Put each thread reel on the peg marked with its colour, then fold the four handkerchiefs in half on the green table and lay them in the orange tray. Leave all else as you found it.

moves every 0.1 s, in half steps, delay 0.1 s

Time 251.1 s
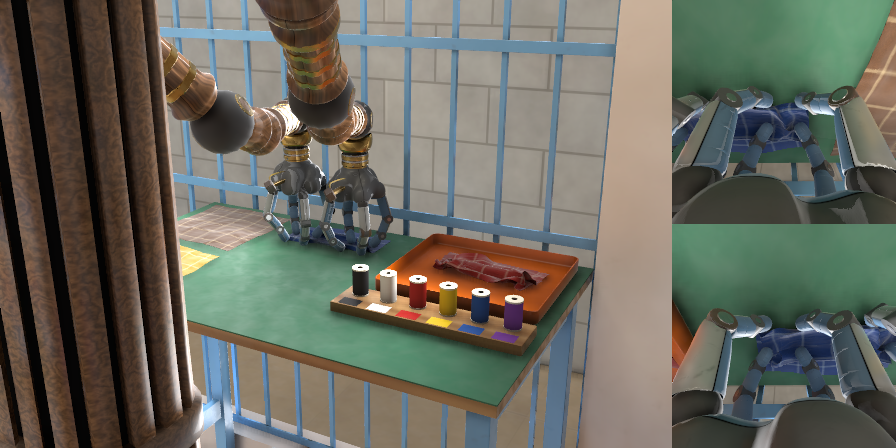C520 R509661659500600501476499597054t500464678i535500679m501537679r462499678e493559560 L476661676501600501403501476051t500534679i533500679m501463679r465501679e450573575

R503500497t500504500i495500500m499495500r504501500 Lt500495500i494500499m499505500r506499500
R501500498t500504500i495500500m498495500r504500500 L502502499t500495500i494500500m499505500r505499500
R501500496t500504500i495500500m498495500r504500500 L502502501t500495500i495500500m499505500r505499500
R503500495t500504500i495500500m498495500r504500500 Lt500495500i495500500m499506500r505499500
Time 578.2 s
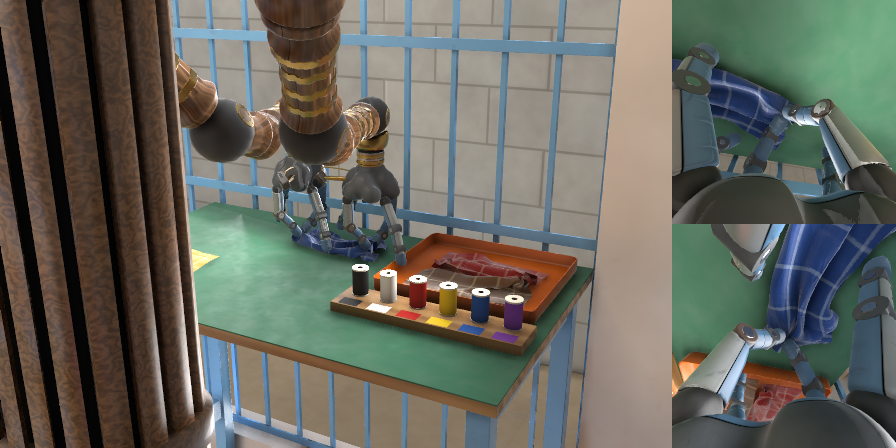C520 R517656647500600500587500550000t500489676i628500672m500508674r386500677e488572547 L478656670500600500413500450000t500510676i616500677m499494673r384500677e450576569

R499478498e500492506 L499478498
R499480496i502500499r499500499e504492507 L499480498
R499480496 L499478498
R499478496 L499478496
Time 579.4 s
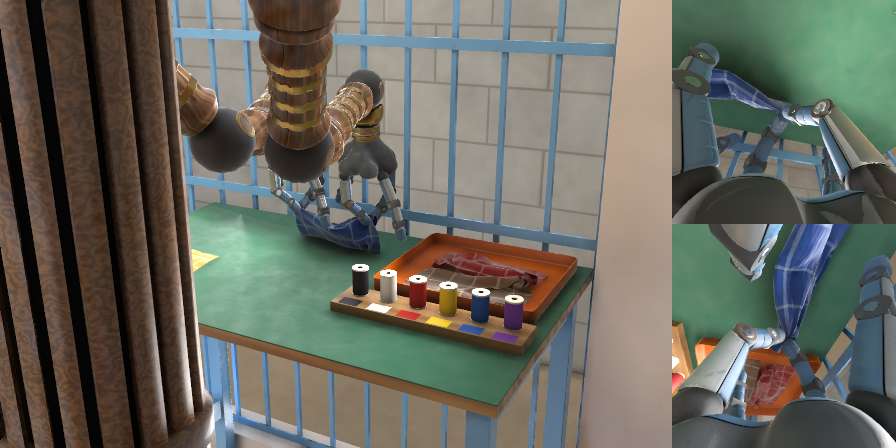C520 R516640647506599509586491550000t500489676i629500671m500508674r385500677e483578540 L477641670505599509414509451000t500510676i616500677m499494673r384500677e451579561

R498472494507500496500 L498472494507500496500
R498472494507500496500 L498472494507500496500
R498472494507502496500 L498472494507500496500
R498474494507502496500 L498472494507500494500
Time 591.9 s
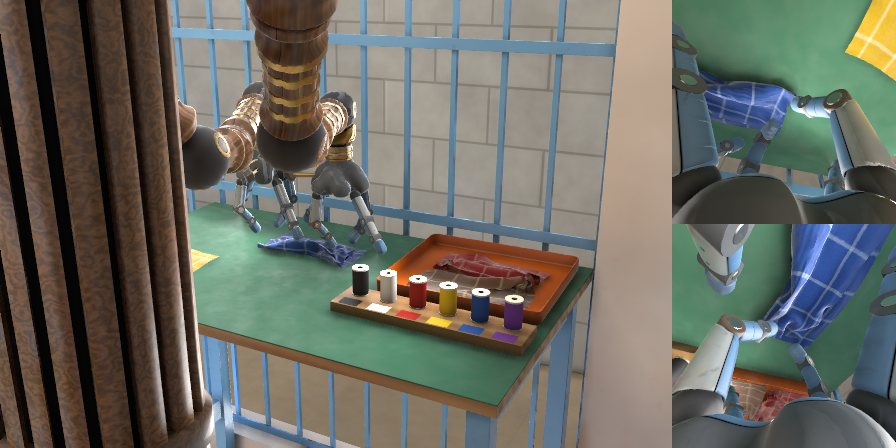C520 R500655645503600495584500555029t500475677i643500660m500524676r359500662e481573545 L457652665500600500416500446029t500526676i640500663m500477676r358500661e439586562

R499510498t500507497i494500505m500490496r500499500 L485504492t500496499i504500497m500504498r498500498
R499510496t500498502i502500499m500503502r495500495 L485504492t500504503i507500494m500494504r496500496
R499510496r495500496 L487504491t500499500i505500495m500500501r498500498
R501510496 L490502492t500491496i499500500m500512494r504500504
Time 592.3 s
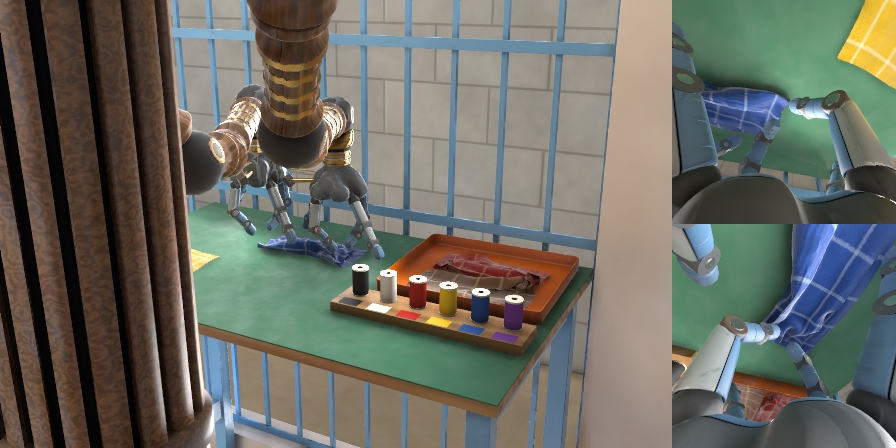C520 R500657645503600495583500555026t500476677i644500659m500522677r360500663e481573546 L454653664500600500416500446029t500526678i644500659m500477677r355500659e437588560

R501510498r495500496 L495500495t500499500i501500499m500500501r499500499
R501510498r496500496 L499500496t500494497i497500502m500508496r504500503
R501508498 Lt500505504i503500498m500491505r497500497
R501506498
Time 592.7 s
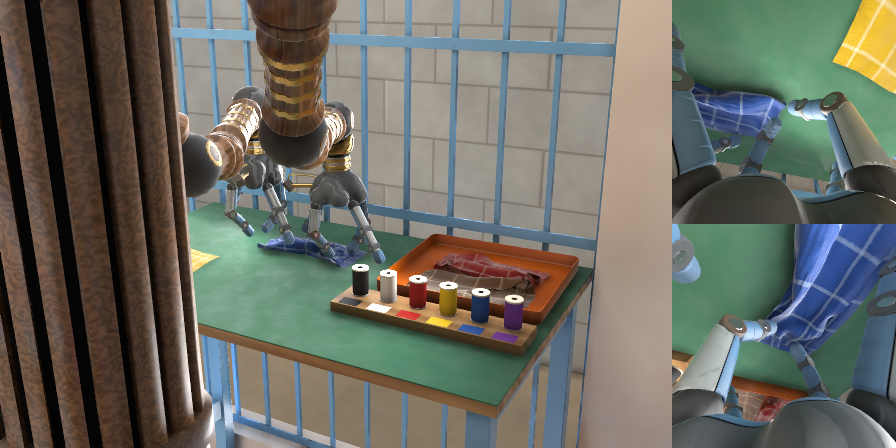C520 R500660645503600495583500555035t500473679i645500659m500527679r355500659e482572546 L453654663500600500416500446017t500520675i643500660m500483674r358500660e437588560

R501504498t500498500i502500498m500502500 Lt500505503
Rt500498499
Rm500503500
Rt500498500
R501498498t500497500m501505500
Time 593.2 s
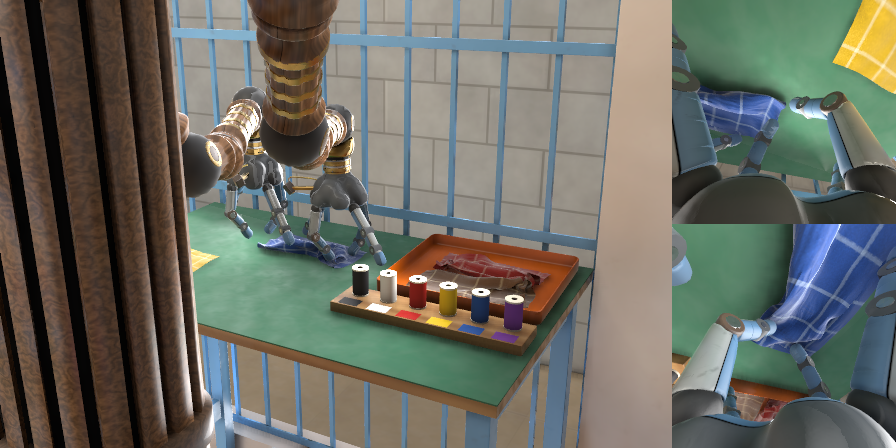C520 R500661645503600495584500555037t500471678i644500659m500528678r354500657e482572546 L453654663500600500416500446031t500525679i646500658m500475679r354500657e437588560

R503498497t500496500m501506501
R504498499t500495500m500507501
R504498499t500496501m500506501
R504498499t500496501m500507501
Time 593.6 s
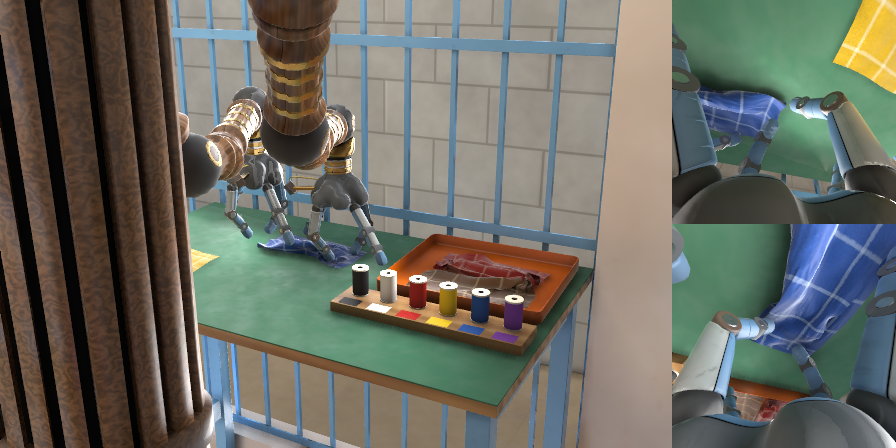C520 R501661646503600495584500555047t500466678i644500659m500533678r354500657e482572547 L453654663500600500416500446031t500525679i646500658m500475679r354500657e437588560

R504498499t500499500m500506501
R504500499t500497500m500507501
R504500499m500506501
R504498499t500495501m500508502
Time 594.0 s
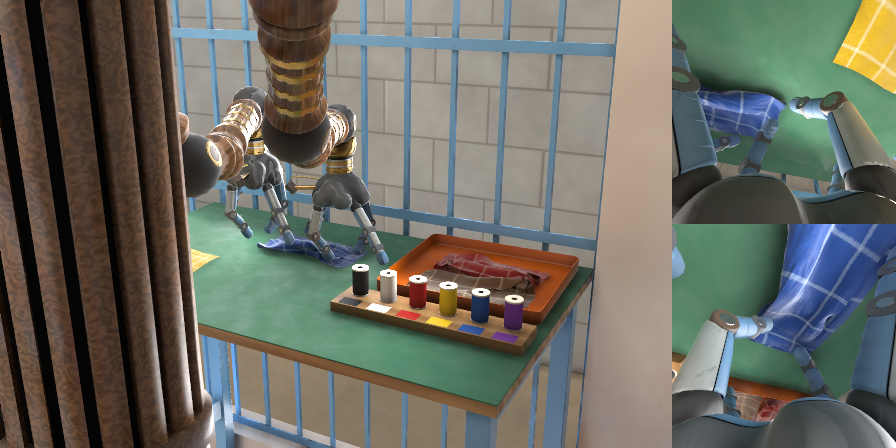C520 R501661646503600495583500555053t500464678i644500659m500537678r354500657e483571548 L453654663500600500416500446031t500525679i646500658m500475679r354500657e437588560

R504498499
R504500499t500494501m500508501
R504500499
R504500499t500494500m500508501
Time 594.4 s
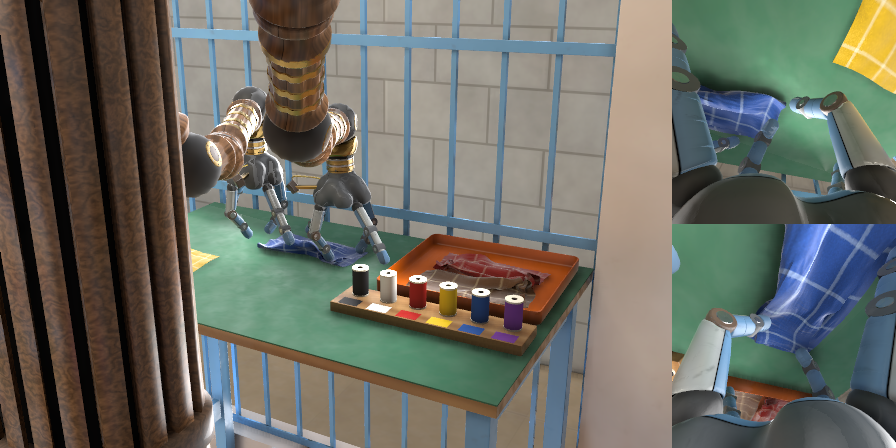C520 R502661647503600495583500555064t500459679i644500659m500543679r354500657e483570548 L453654663500600500416500446031t500525679i646500658m500475679r354500657e437588560

R504500499t500495500
R504500499t500494500m500507501
R504500499m500505501
R504498499t500494501m500507501
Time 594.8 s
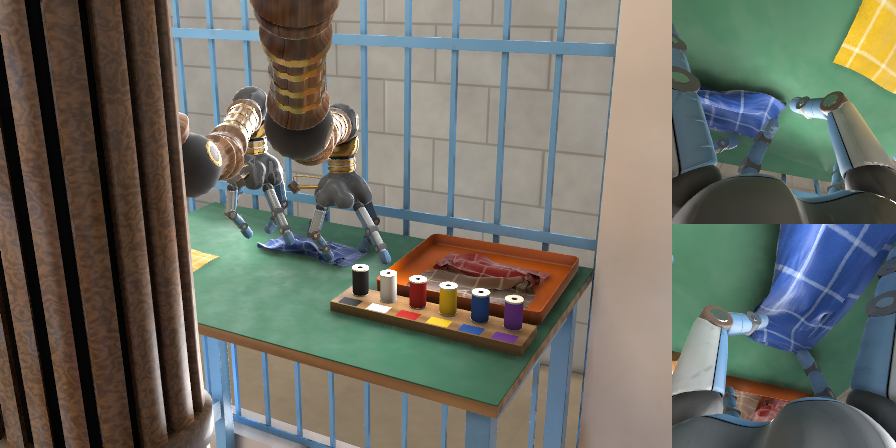C520 R503661647503600495583500555070t500455678i644500659m500545678r354500657e484570549 L453654663500600500416500446031t500525679i646500658m500475679r354500657e437588560

R504498499
R504500499t500500501i501500499m500498500r501500501
Rt500508498i499500501m500487497r505500504
Rt500516495i496500503m500476492r507500506
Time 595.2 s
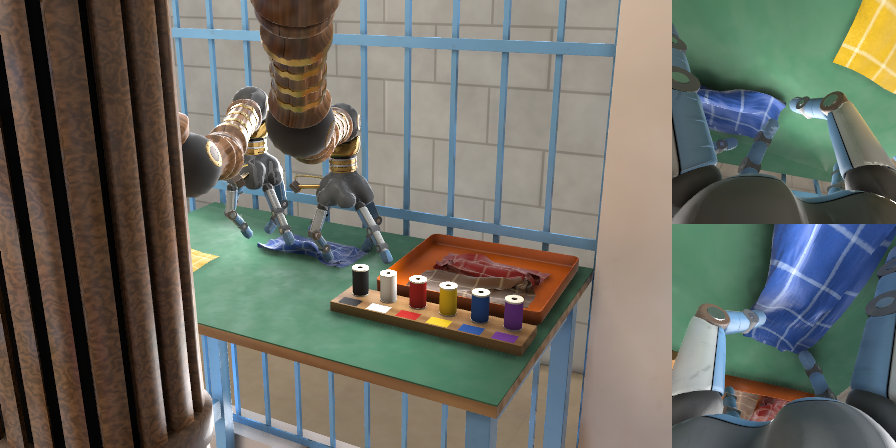C520 R504661648503600495584500555075t500453679i644500660m500547679r355500658e485569550 L453654663500600500416500446031t500525679i646500658m500475679r354500657e437588560

R501498498t500518493i493500506m500474490r508500506
Rt500509497i492500506m500487495r508500506
Rt500501501i492500506m500500501r508500506
Rt500497503i492500506m500507505r508500505
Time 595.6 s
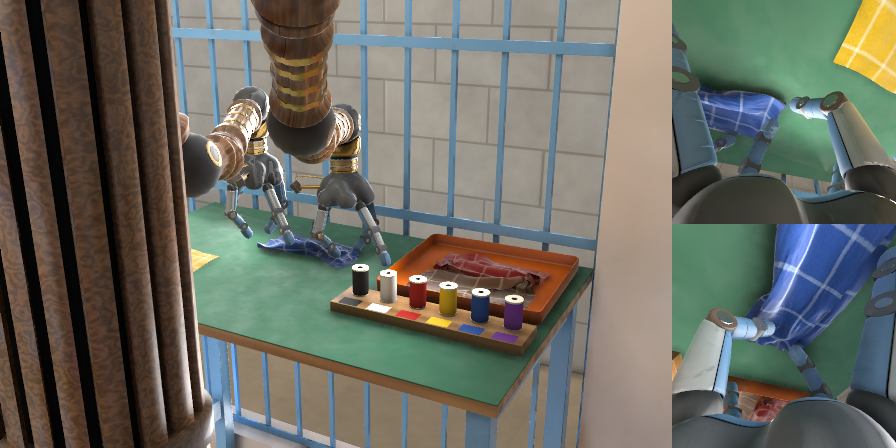C520 R504661648503600495584500555034t500470673i636500666m500523671r364500665e485569550 L453654663500600500416500446031t500525679i646500658m500475679r354500657e437588560

Rt500496503i492500505m500508505r508500505
Ri497500502m500506504r508500505
Rt500498502i502500498r505500503
Ri503500497m500503502r499500499
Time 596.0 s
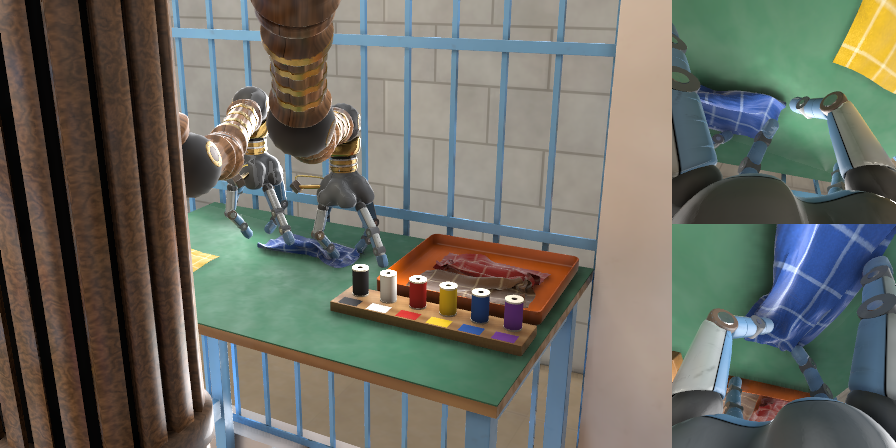C520 R504661648503600495583500555047t500465677i628500671m500531677r374500671e485569550 L453654663500600500416500446031t500525679i646500658m500475679r354500657e437588560

Rt500499501i504500497r494500496
Ri504500497m500502501r491500495
R501494496i506500496r491500494
R501490496i506500496r492500495
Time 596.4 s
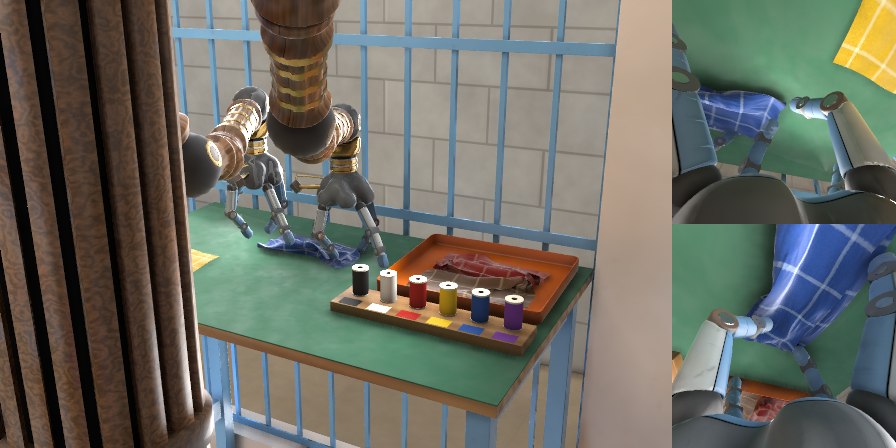C520 R504661648503600495583500555050t500464678i633500667m500534678r367500668e484569549 L453654663500600500416500446031t500525679i646500658m500475679r354500657e437588560

R499484496t500496501i512500491m500506501r488500491
R499478496t500491501m500511501 L503498495
R501474496502500501500
R503476495t500499500m500501500 L503498495e511492503
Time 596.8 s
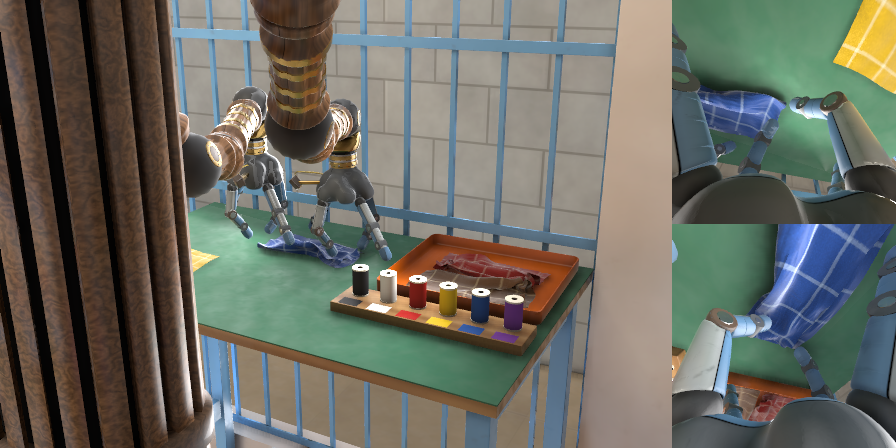C520 R504657648503600496583500555066t500457679i645500659m500543679r355500658e483571548 L454654663500600500416500446031t500525679i646500658m500475679r354500657e437588560

R500480494t500501500m500501500 L505498495
R498482494501500502500m500499500
R498488492t500502499m500497499 L503498495
R496494486t500501500m500499500 L505498495
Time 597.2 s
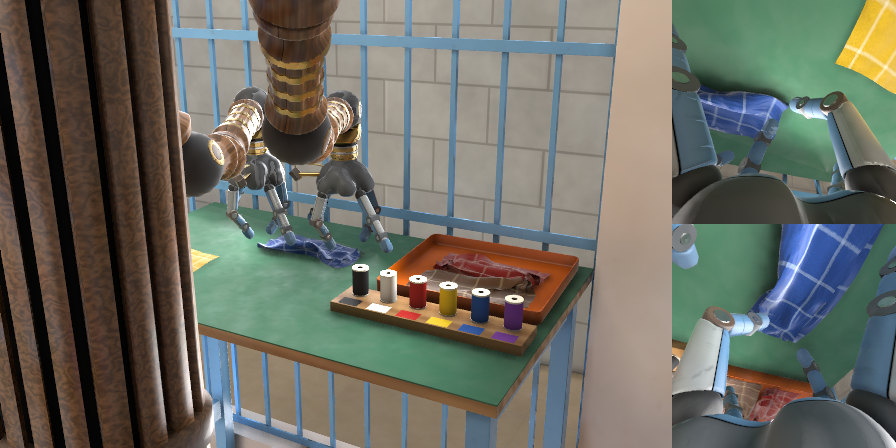C520 R504653647502600497583500555065t500458679i645500659m500542679r354500658e483572546 L454654663500600500416500446031t500525679i646500658m500475679r354500657e438588559

R496496485t500502499m500497499 L505498495
R498496484t500509497i499500501m500487495r502500502 L504496493
R498496486500502500500t500502500i501500499m500497500r500500499 L504496493
R496496486t500502501m500499501 L505498495
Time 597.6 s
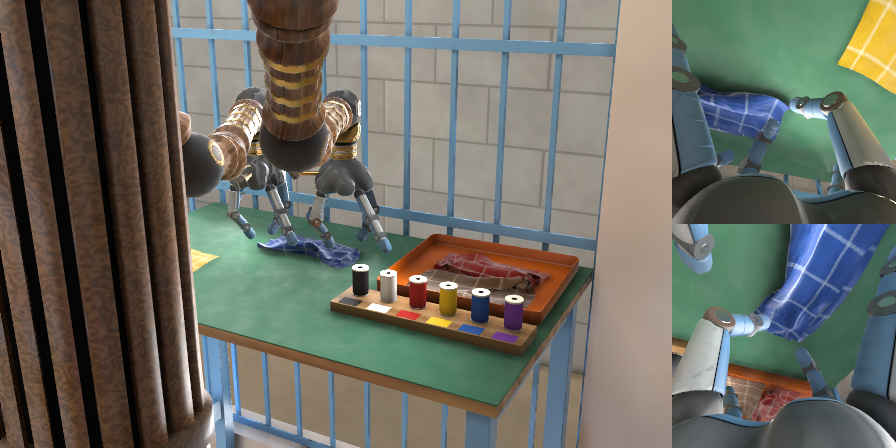C520 R503653644502600497584500555050t500464677i644500659m500533676r356500659e482575543 L455653662500600500416500446031t500525679i646500658m500475679r354500657e438588559

R496496486t500501502m500501503 L505498495
R498496486t500503501i502500498m500498501 L505498495
R496496485t500504500m500496500 L503498495
R496496485t500504499i501500499m500494498r495500496 L505498495
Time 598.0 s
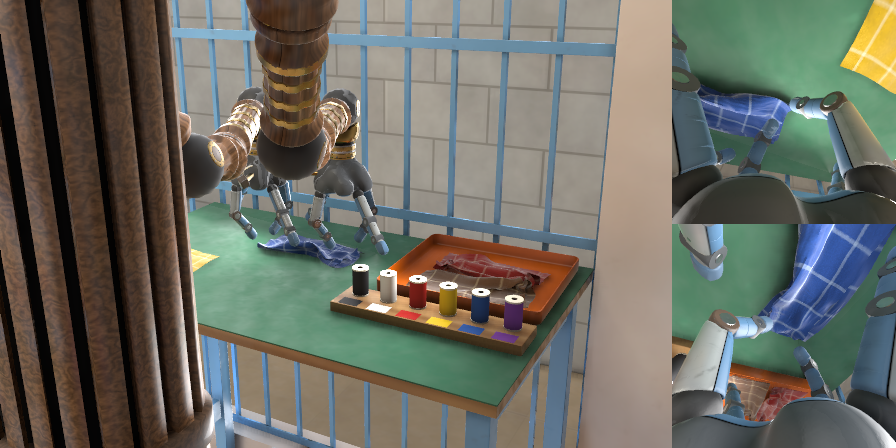C520 R502652642502600497584500554050t500465679i644500660m500535679r359500662e481577541 L456654661500600500416500446031t500525679i646500658m500475679r354500657e438588558

R496496486t500501500i502500498m500500501r495500495 L504498493
R496496486t500502500m500499500 L504498493
R497496488t500509496i501500499m500487494r498500498
R499496490t500502500i503500497m500497500r495500496 L503498495
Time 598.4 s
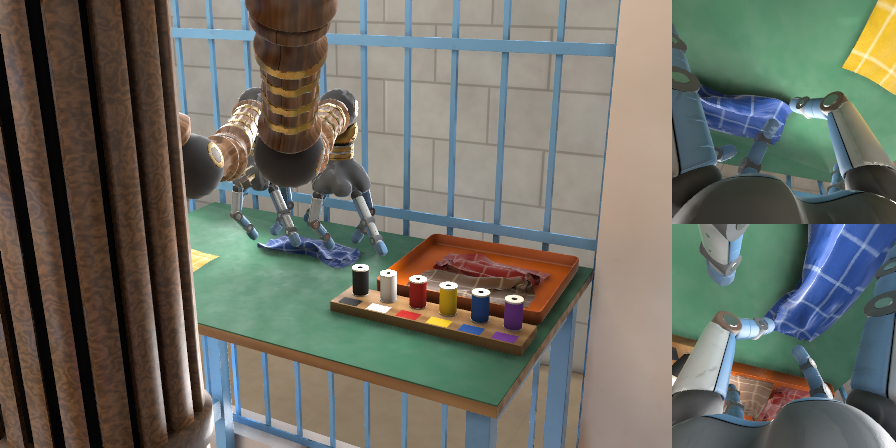C520 R501652639502600497584500554043t500469678i643500660m500532678r359500662e480579538 L457654661500600500416500446031t500525679i646500658m500475679r354500657e438588558

Rt500504498i502500498m500493497r496500496
R499498496t500495502i503500497m500506503r495500496
Rt500501500m500499500
Rt500508497i501500499m500489495r499500499
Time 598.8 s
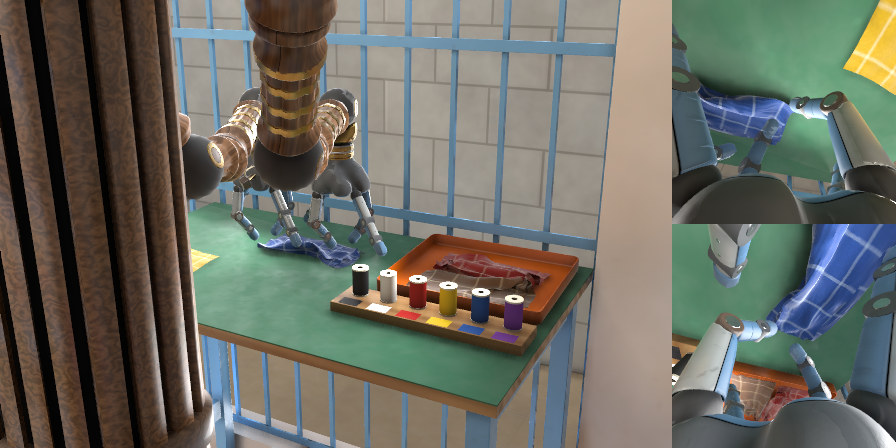C520 R501651639502600497584500554036t500471677i641500662m500527677r358500661e480579538 L457654660500600500416500446031t500525679i646500658m500475679r354500657e438588558

Rt500498501m500503501
R499500496t500496502i505500496m500506503r496500496
R497502497497500503500i505500496r495500496
R495504495493500506500 L499498498
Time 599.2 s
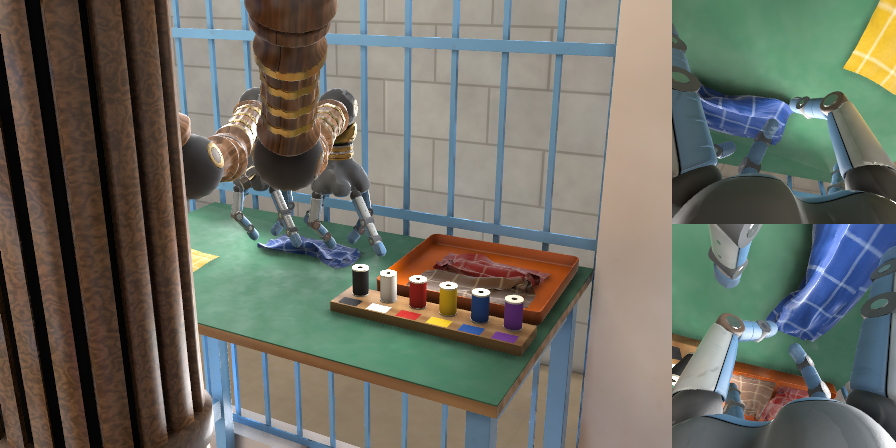C520 R500652638501600495584502554039t500471678i642500661m500529678r358500661e480579538 L457654660500600500416500446031t500525679i646500658m500475679r354500657e438588558

R495506497492498508500t500499500i504500497m500502500r496500496 L498498501
R495508497490498509500r498500498 L496498501
R493508496490498509500t500499500m500502500
R491506496490498509500 L498498499
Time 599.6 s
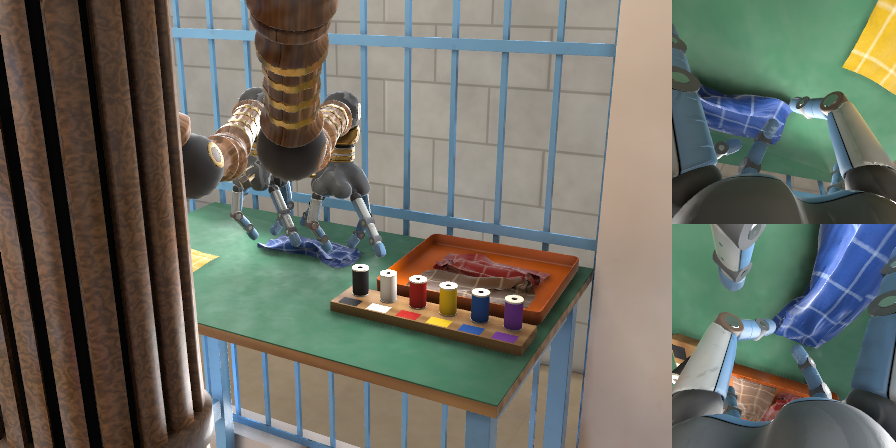C520 R499654638495599489583510555041t500470678i645500658m500530678r354500658e482574544 L457654661500600500416500446031t500525679i646500658m500475679r354500657e438588558

R493508496490498509500 L496498499
R495506497492498508500
R495506495493500506500 L498498499
R497508497497500503500
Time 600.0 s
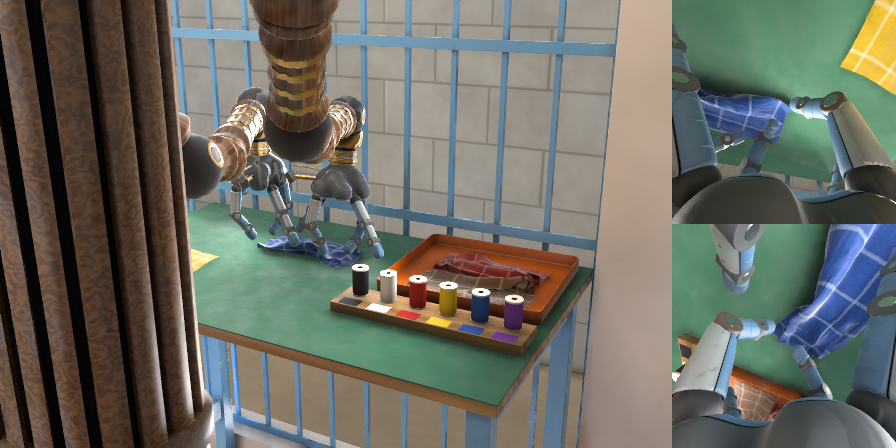C520 R497656638489598481581519555043t500469679i645500658m500531679r354500657e484569549 L456654661500600500416500446031t500525679i646500658m500475679r354500657e438588558

R499508496 L498496499
R501508496
R501508496
R501506498
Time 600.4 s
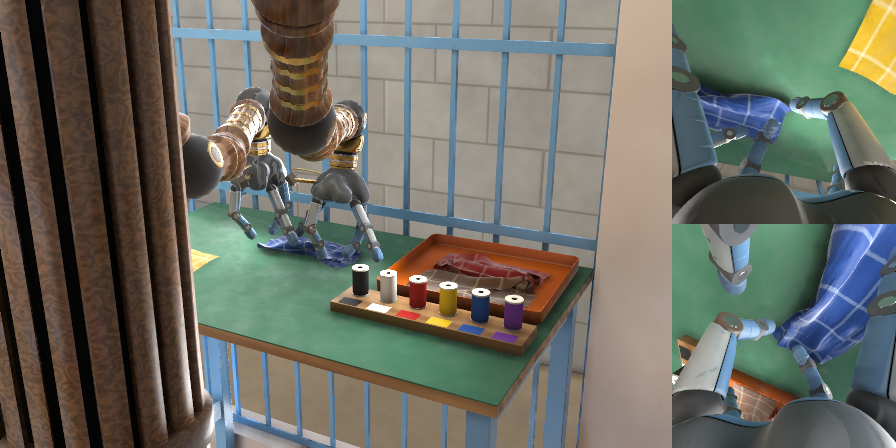C520 R497658637489597480581521555043t500469679i645500658m500531679r354500657e485568550 L455653661500600500416500446031t500525679i646500658m500475679r354500657e437588558

R499506498
R501502498
R504498499
R504498501
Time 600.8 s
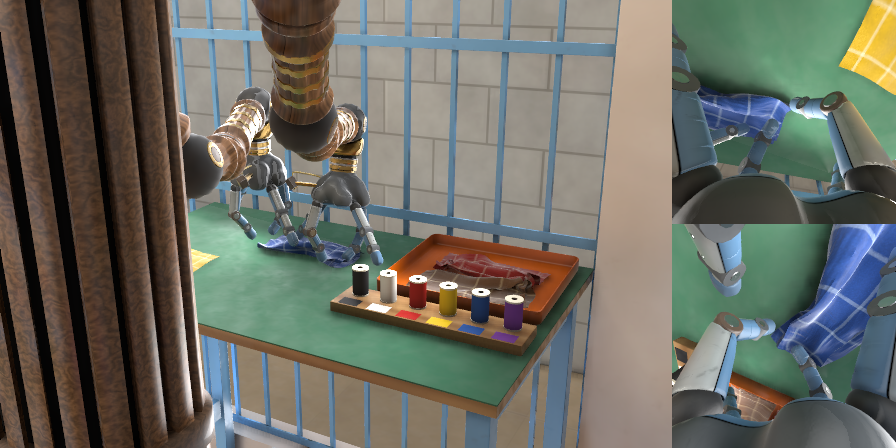C520 R497659638489597480581520555042t500469679i645500658m500531678r354500657e486568551 L456653661500600500416500446031t500525679i646500658m500475679r354500657e438588558

R505498503
R505498503
R507498504
R507498504m501501501
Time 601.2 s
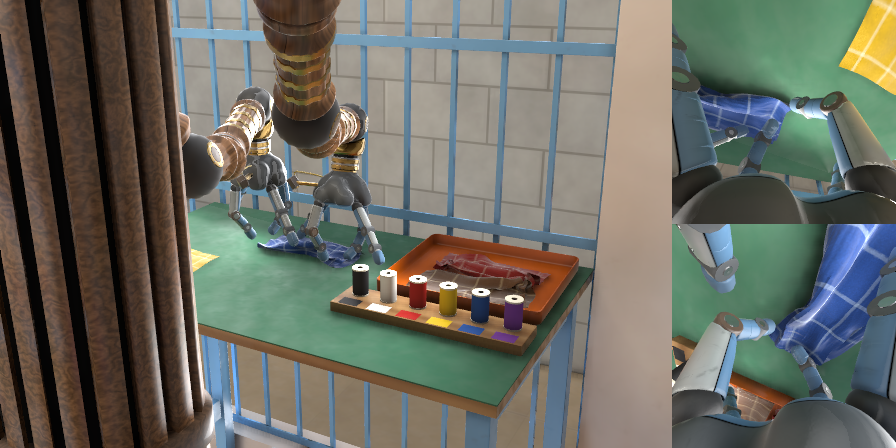C520 R498660639489597480581521555042t500469679i645500658m500531678r354500657e487565553 L456653661500600500416500446031t500525679i646500658m500475679r354500657e438588558

R505498503
R505498503
R505496505
R507496504m501503501
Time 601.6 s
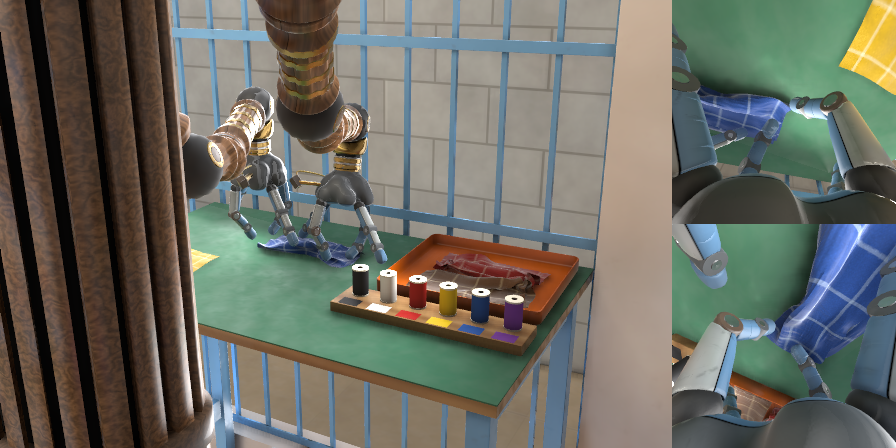C520 R499660641489597480581521555041t500469679i645500658m500530678r354500657e489562555 L456653661500600500416500446031t500525679i646500658m500475679r354500657e437588558

R507498502m500503501
R505498503
R505496503m500503502
R505498503m500503502
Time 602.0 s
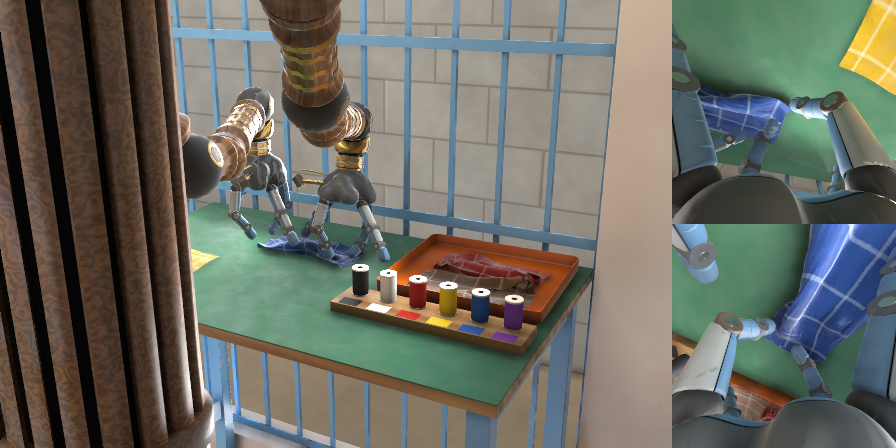C520 R500659643489597480581521555042t500469679i645500658m500531679r354500657e491559558 L456653661500600500416500446031t500525679i646500658m500475679r354500657e437588558

R507498502
R507498502
R504498501m501505501
R504494499
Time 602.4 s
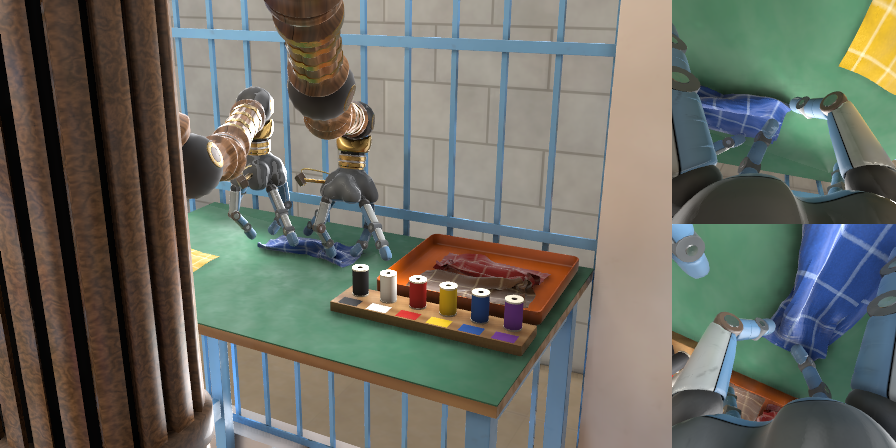C520 R502660644489597480581520555040t500469679i645500658m499529678r354500657e494555561 L456653661500600500416500446031t500525679i646500658m500475679r354500657e437588558

R504490499502500499500
R503486497504500499500
R500482494504500499500m500500501
R498480492504500499500m500498499
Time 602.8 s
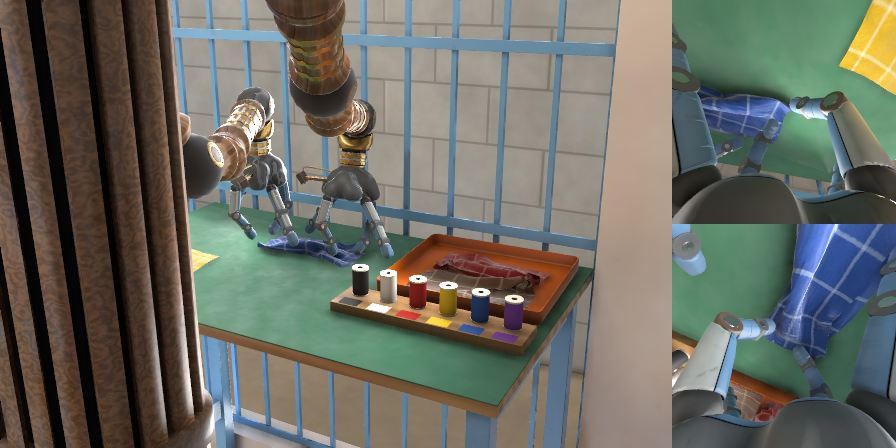C520 R503658645489598482581519555045t500469679i645500658m500534680r354500657e492559558 L456654662500600500416500446031t500525679i646500658m500475679r354500657e437588558

R498480494503500497500
R498484492505500496500m500498499 L501500498
R495486491505500496500
R494494485505500496500t500502499i500500499m500496498r501500501 L503500495
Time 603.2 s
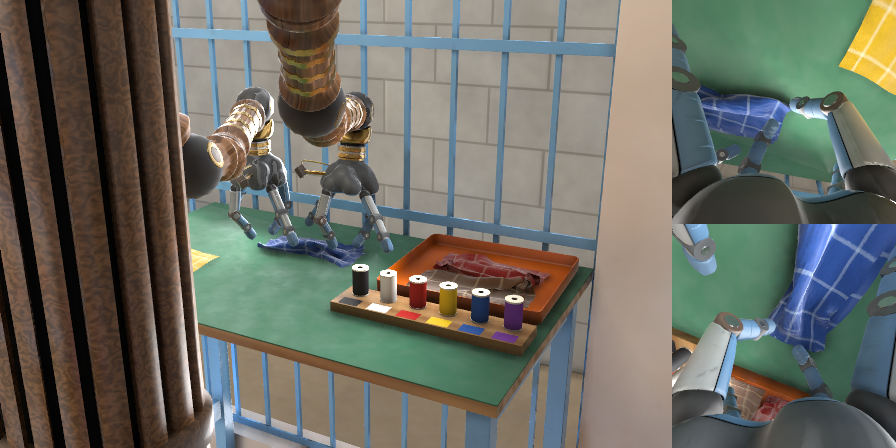C520 R502654644491599486582515556043t500469679i645500658m500532679r354500657e487566553 L456654661500600500416500446031t500525679i646500658m500475679r354500657e438588558

R493498483507500496500t500500501i501500499m500499500r501500500
R493500481507500496500t500501499i501500499m500497499r501500501e478528473 L503500495
R491500482507500496500t500499501i503500497m500502501r499500499 L503500495
R491500482507500496500t500502500m500499500r499500500 L505500495
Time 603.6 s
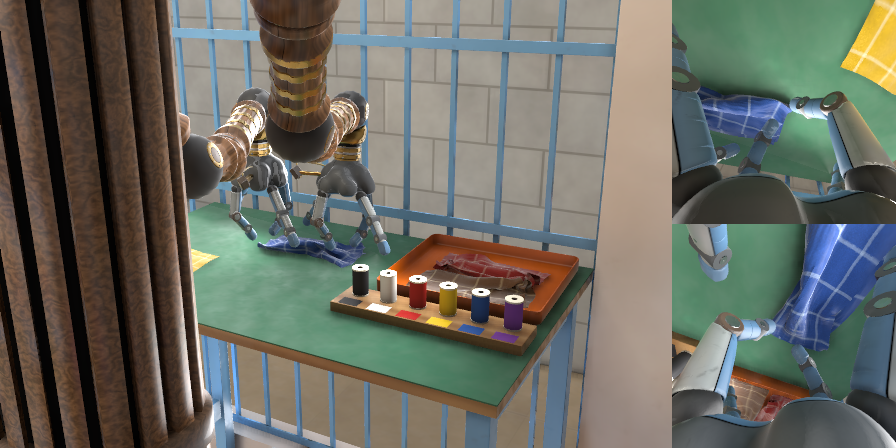C520 R500654641494600492582509557040t500470678i643500660m500530678r354500658e482574545 L456654661500600500416500446031t500525679i646500658m500475679r354500657e437588558

R493500481507500494500t500504499i501500499m500495498r504500503
R493500483507500494500t500499500i503500498m500500501r501500501 L505500495
R491500484507500496500t500498500i505500496r499500499
R492500486507500496500t500498501i504500496 L503500495
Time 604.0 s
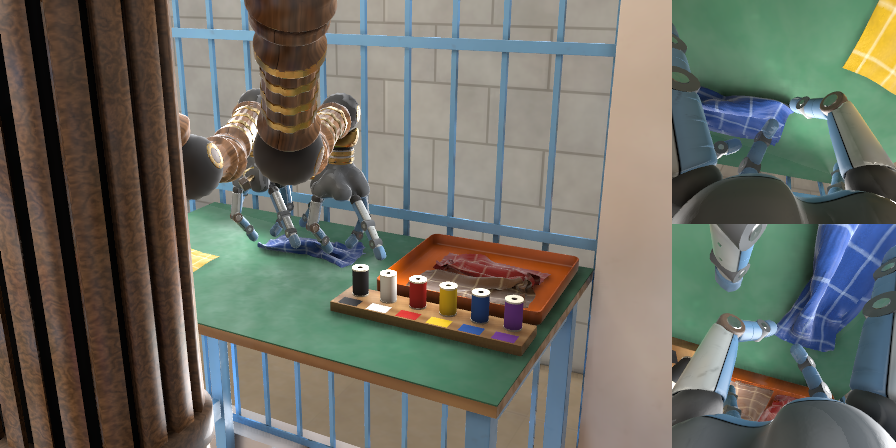C520 R499654639498600497582503557038t500471678i643500660m500528678r356500659e479580537 L457654661500600500416500446031t500525679i646500658m500475679r354500657e438588558

R495500489505500496500
R497498490i502500498
Ri504500496
hold
